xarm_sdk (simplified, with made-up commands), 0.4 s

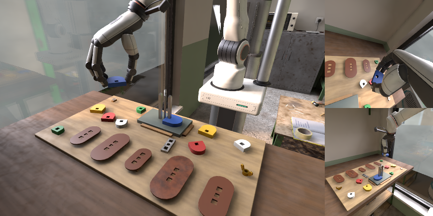R 633 -223 179, 1 -1 -100, 76 -65 1, 51, tips 22 32 176, 29 104 178, 5 105 178, -18 99 173, -39 102 155. Base. Camera 1054 184 380, -77 -44 -47, -51 86 1
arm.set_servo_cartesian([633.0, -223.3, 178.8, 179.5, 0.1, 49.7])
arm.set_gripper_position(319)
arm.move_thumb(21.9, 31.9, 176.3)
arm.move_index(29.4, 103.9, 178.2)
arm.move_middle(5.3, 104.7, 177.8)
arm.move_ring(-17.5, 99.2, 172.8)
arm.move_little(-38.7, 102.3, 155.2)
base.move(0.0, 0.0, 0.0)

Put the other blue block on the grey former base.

arm.set_servo_cartesian([579.1, -155.2, 181.0, 180.3, -0.3, 75.0])
arm.set_gripper_position(227)
arm.move_thumb(22.8, 45.7, 173.3)
arm.move_index(29.0, 93.8, 176.0)
arm.move_middle(5.5, 99.7, 176.6)
arm.move_ring(-17.6, 100.0, 172.8)
arm.move_little(-38.6, 102.6, 155.2)
base.move(0.0, -0.1, 0.0)
